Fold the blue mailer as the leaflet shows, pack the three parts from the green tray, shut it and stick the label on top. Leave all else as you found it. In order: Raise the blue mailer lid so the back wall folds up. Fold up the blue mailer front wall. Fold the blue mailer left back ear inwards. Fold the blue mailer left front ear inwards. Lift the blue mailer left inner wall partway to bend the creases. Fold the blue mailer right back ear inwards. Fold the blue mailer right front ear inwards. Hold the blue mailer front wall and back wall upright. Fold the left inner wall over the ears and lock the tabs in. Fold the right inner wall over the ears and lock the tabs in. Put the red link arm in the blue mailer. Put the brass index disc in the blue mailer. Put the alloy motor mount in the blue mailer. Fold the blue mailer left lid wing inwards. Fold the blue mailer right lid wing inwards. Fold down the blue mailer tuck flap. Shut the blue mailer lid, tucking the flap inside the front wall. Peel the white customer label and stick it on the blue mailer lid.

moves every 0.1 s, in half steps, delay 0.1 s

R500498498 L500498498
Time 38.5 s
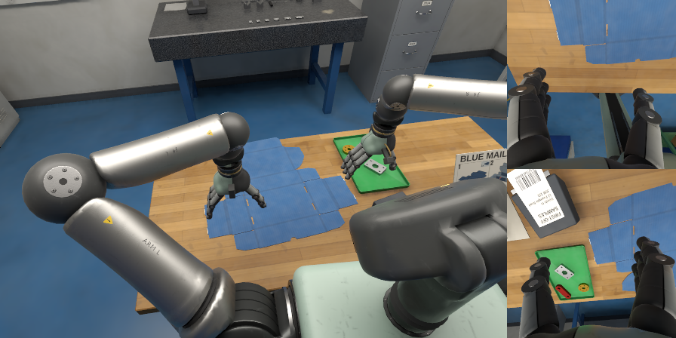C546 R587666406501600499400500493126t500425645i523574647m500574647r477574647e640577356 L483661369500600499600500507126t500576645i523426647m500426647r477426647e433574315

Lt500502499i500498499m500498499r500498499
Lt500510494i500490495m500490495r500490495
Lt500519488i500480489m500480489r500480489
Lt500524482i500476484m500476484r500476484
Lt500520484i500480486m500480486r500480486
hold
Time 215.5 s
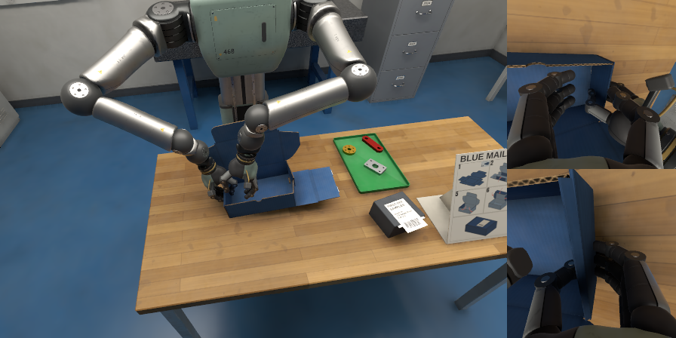C546 R468708420531595502405531491006t500485643i523510645m500509645r477509645e382600420 L480688408474597498404474490050t500534645i523467646m500467647r477467647e568600426

hold
Ri500490496m500489495 L498508502
L496518504
L494522503
Rt500517492i500492497m500492497r500492497 L496522504
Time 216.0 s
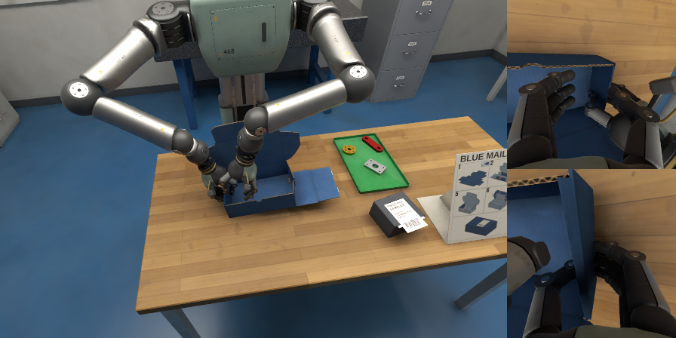C546 R468709420531595502405531491006t500485643i523510645m500509645r477509645e382600420 L479691408474597498404474490050t500534645i523467646m500467647r477467647e567602426

Rt500506498i500497499m500497499r500497499 L500522504
Rt500499500i500501500m500501500r500501500 L504522502
R502502502 L508520503
R500504502t500501499i500501500m500501500r500501500 L514518504
Ri500501500r500501500 L518526504
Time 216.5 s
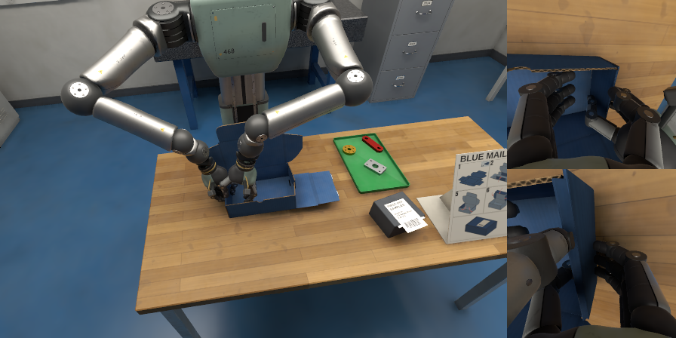C546 R468709420531595502405531491011t500482643i523511645m500511645r477510645e382600420 L479696408473596497404473490051t500536645i523467646m500467647r477467647e566605427

L520532504
R502502500 L522536504
Rt500502499 L522538504t500491501
Lt500485501
L515530506t500480500
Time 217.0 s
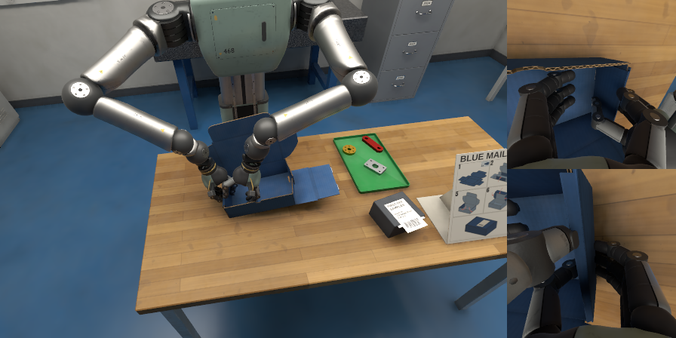C546 R468709421531595502405531491011t500483643i523512645m500512645r477512645e382600420 L481698408469595497405469491065t500550645i523467646m500467647r477467647e571607429

Lt500476500
Ri500499500r500499500 Lt500472499
Lt500469498
L509522505t500468497
Rt500502499r500498499 L502516504t500467496
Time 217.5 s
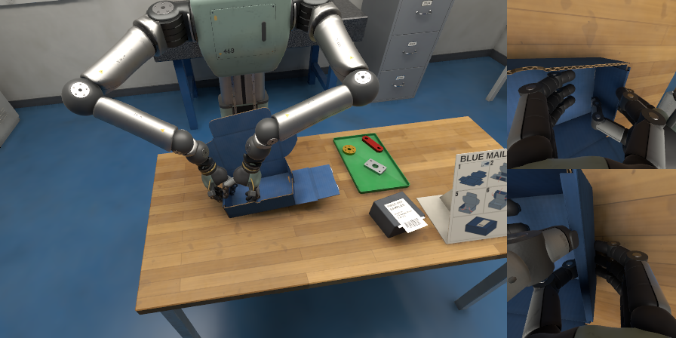C546 R468709421531595502405531491011t500483643i523512645m500512645r477512645e382600420 L480698408468595496406467491062t500546645i523467646m500467647r477467647e572607429

Ri500499499 L496508504t500468495
L494500503t500472495
R498498500r500501500 Lt500481496
L511518505t500487497
Ri500501501 L523530507t500491498
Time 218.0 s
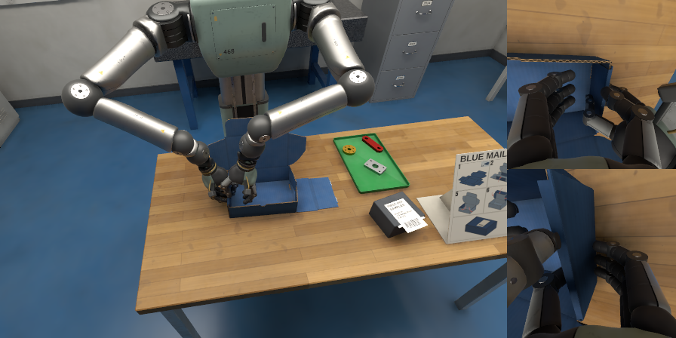C546 R468709420531595503405531491011t500482643i523511644m500511645r477510644e382601420 L478695408471596497405471491038t500523643i523467646m500467647r477467647e568606427

Rt500504499 L532538506t500494499
Rt500496502i500501502m500500501r500501502 L534544506t500495500
Ri500498501m500498501r500500502 L529548507t500493500
Ri500497501r500499502 L519546506t500492500
Rt500501500i500501500m500501500r500501500 L509540505
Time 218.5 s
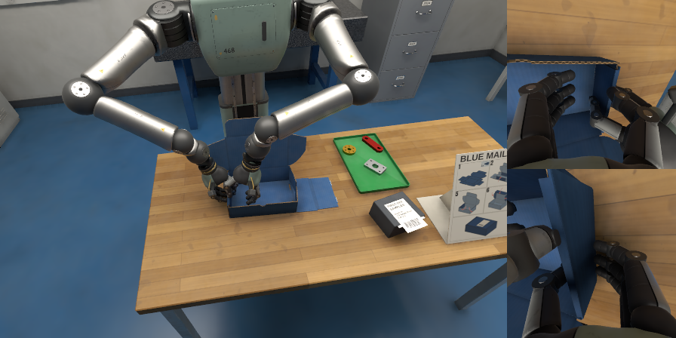C546 R468709421531595502405531491014t500479644i523512646m500511646r477512646e382600420 L481696408468595496406468491049t500533644i523467646m500467647r477467647e572606429

Rt500507498i500498499m500499499r500498499 L502530504
Rt500501500i500499500m500500501r500498500 L494520503t500489500
R500498500t500502501i500506501m500506501r500505501 L492508503
Rm500507501 L492496503t500492500
R502496502500498500500t500499501i500508500m500508500r500508500 L492484503t500495501
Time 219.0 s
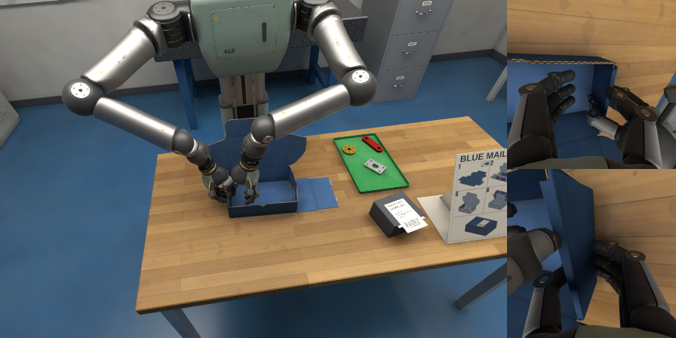C546 R468709420531595503405531491014t500481645i523513647m500512647r477513647e382601420 L479696408470595497405470491044t500528644i523467646m500467647r477467647e570606428

R504494502t500495500i500508500m500509500r500508500 L494472503t500498501
Rt500493500i500508500m500508500r500508500 L498470504t500506501
Rr500506500 L502484504t500509500
Rt500497500 Lt500509500
hold
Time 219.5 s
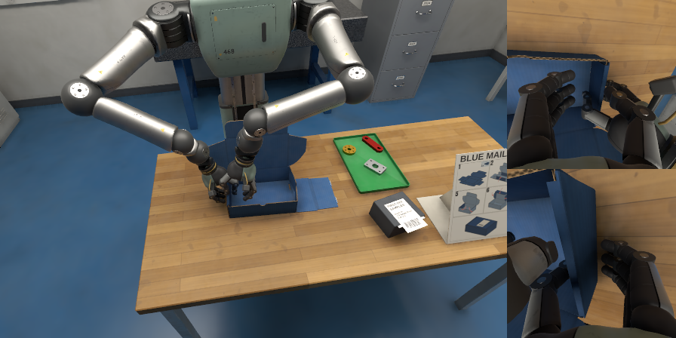C546 R468708420531595503405531490031t500475645i523523647m500523647r477523647e382600420 L478691408474596497404474490046t500530645i523467646m500467647r477467647e566603426

hold
hold
L502498502
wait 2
R502500504 L504498502
hold
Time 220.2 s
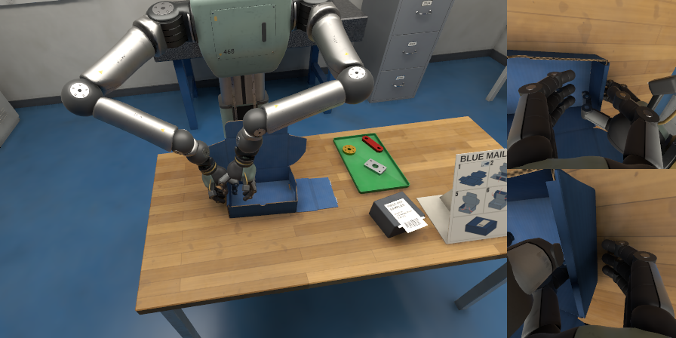C546 R468709420531595503405531490032t500475645i523524647m500524647r477524647e382600420 L478691408474597498404474490050t500534645i523467646m500467647r477467647e566602426

hold
hold
L520484504
R502494502 L541468509
R500476502e500482496 L563458511
R500454502 L579456515t500498500i500502500m500502500r500502500
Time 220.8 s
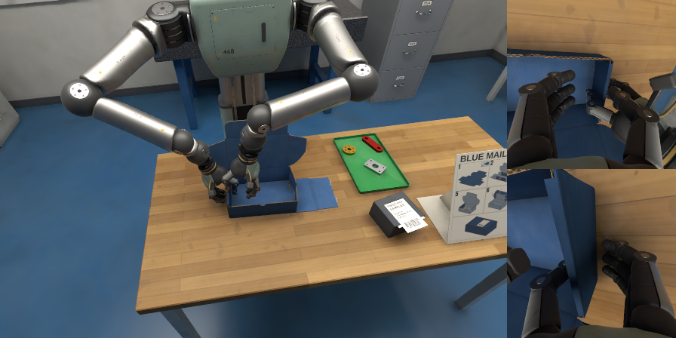C546 R468708421531595503405531490032t500475645i523524647m500524647r477524647e382600420 L483687409474597497404474490050t500534645i523467646m500467647r477467647e571600427

R500430502 L592464523t500494500i500505500m500506500r500506500
R502414504500500502500 L596478527500500502500t500491500i500508500m500509500r500509500
R518416504499500508500 L595488531502500504500t500489500i500511500m500511500r500511500
R540432503500500518500t500499500i500501500m500501500r500501500 L595492531502500504500i500507500m500507500r500507500e588486558
R566460502499500528500t500495500i500504500m500504500r500504500 L593494529500500504500t500492498i500504499m500504499r500504499
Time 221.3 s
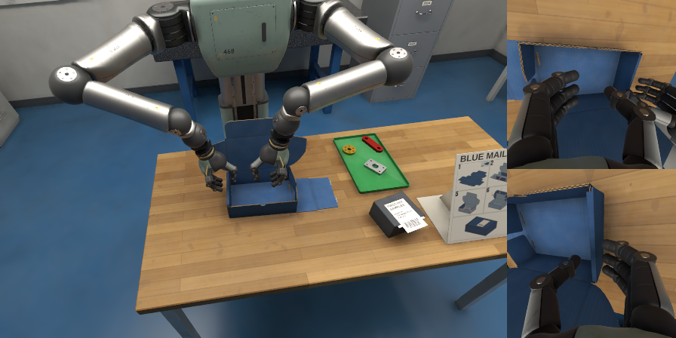C546 R469690421529596502405529490032t500475645i523524647m500524647r477524647e381589419 L507679414472596497404472490035t500527645i523474647m500475647r477474647e595595437

R585488500496500534500t500492500i500508500m500508500r500508500 L592494527t500499500i500501500m500501500r500502500
R582520501496500532500t500492500i500508500m500508500r500508500 L591498529502500502500t500497500i500504500m500504500r500504500
R566544504497500526500 L593502529500500502500t500492498i500503499m500504499r500504499
R538554506498500516500 L591516529500500502500t500500501i500500501m500501500r500501500
R509550505 L584530524t500499500i500502500m500501500r500501500
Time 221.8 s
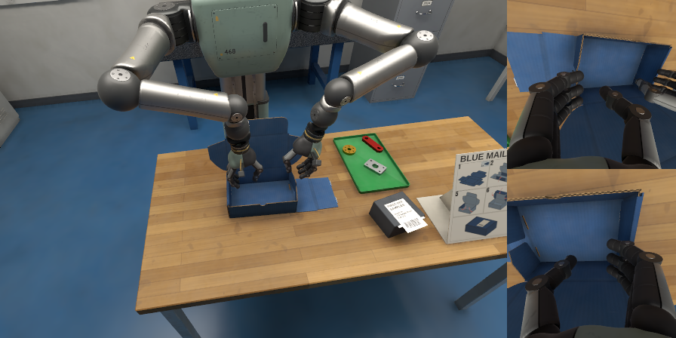C546 R486688420505600500401505490046t500468645i523531647m500531647r477531647e422587403 L530679421470595497405470490024t500522645i523480646m500480647r477480647e617592457

R496534502 L582542519t500493498i500504499m500504499r500505499
R494512499 L581546517t500501500i500501500m500500501r500500501
L583550517i500500501m500500501r500500501
R500500502 L583550517i500499501m500499501r500499501
L571542516t500502501
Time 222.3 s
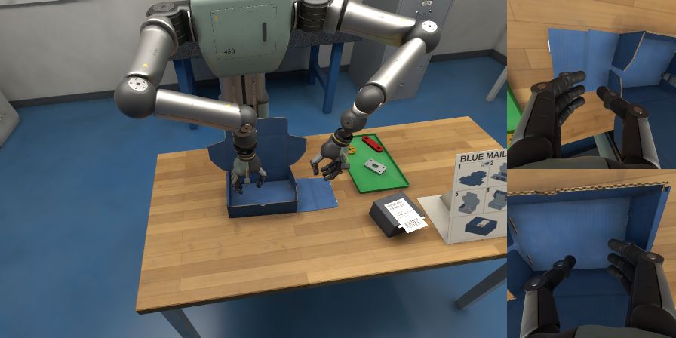C546 R489697420500600500401500490049t500466645i523533647m500533647r477533647e427592403 L557690426469595497405469490018t500518644i523482646m500482647r477482647e628594477

L553530512e508494521
L529516507e503496508
hold
hold
L498498502
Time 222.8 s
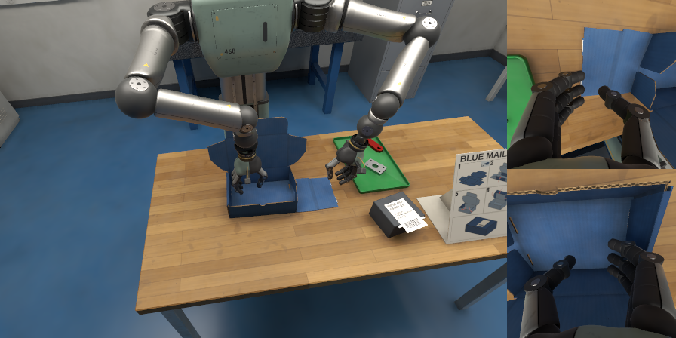C546 R489697420500600500401500490049t500466645i523533647m500533647r477533647e427592403 L569698429469595497406469490020t500520645i523482647m500482647r477482647e630594484

hold
hold
L496498502
R496498500 L494498501
hold
